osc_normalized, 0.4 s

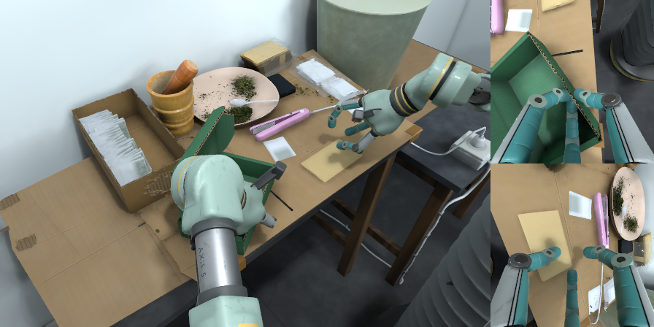R 523 -18 63, 59 21 -78, 66 -69 31, 41, tips 0 -29 147, 25 14 146, -24 14 146. L 494 271 41, 16 -46 -87, -93 -36 2, 1, tips 0 11 145, 7 -5 145, -5 -3 144. Base. Camera 179 539 619, 54 -43 -72, -64 -77 -2

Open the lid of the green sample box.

[0.000, 0.000, 0.000, 0.000, 0.000, 0.000, 0.43, 0.000, 0.000, 0.000, 0.000, 0.000, 0.000, 0.000, 0.000, 0.000, 0.000, 0.000, 0.000, 0.000, 0.000, 0.000, 1.00, 0.000, 0.000, 0.000, 0.000, 0.000, 0.000, 0.000, 0.000, 0.000, 0.000, 0.000, 0.000]
